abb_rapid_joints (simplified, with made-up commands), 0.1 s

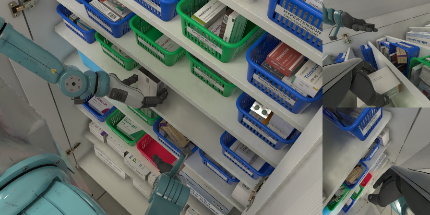R joints -6 14 -25 81 24 -41 109, 347 -101 998, 30 83 -46, 25 -54 -80, 10, tips 15 30 124, 15 64 126, 7 44 74. L joints 36 21 -94 66 -80 -26 64, 470 48 1059, 90 0 -44, 0 100 0, 63, tips 15 -7 124, 20 -84 125, 4 -85 126. Torso joints 686. Camera 19 -347 1956, 40 32 -86, 67 -74 4
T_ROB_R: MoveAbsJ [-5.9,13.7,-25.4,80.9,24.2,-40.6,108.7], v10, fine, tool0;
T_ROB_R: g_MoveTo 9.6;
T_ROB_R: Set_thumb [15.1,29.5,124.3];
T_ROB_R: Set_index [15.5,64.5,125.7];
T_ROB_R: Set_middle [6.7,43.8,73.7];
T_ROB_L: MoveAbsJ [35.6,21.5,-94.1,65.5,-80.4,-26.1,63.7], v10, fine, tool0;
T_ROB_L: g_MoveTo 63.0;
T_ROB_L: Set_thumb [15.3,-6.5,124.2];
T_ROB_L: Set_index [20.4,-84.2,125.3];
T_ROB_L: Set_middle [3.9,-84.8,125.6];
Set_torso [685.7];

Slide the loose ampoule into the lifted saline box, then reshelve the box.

T_ROB_R: g_MoveTo 9.4;
T_ROB_R: Set_thumb [15.1,29.1,124.2];
T_ROB_R: Set_index [15.4,64.1,125.6];
T_ROB_R: Set_middle [6.6,43.8,73.9];
T_ROB_L: MoveAbsJ [37.9,18.8,-95.0,59.4,-85.4,-24.7,71.6], v300, fine, tool0;
T_ROB_L: g_MoveTo 48.4;
T_ROB_L: Set_thumb [15.2,-13.5,124.3];
T_ROB_L: Set_index [21.1,-79.2,125.2];
T_ROB_L: Set_middle [3.9,-83.0,125.5];
